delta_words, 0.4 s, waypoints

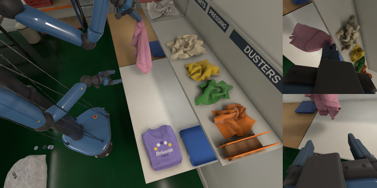R -206 788 626, 74 44 51, 57 0 -82, 92. L -29 439 762, 65 74 15, 72 -55 -43, 4. Base. Camera 1002, -3 86 51, 100 3 0

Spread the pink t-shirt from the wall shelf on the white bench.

R right 5 up 6 cw 2 tipright 1 L right 3 near 13 tipnear 3 ccw 3 tipright 1 close 4 B500500500
